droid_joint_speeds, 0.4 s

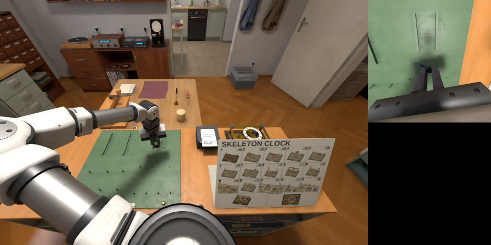R joints -69 110 110 115 78 64 -50, 665 124 89, -1 -1 -100, 18 -98 1, 13. Torso joints 669. Base. Camera 251 -2 662, 70 -2 -71, -3 -100 0

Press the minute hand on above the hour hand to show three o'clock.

[0.50, -0.01, -0.08, 0.02, 0.00, 0.08, -0.07, 1.00, 0.000, 0.000, 0.000, 0.000]
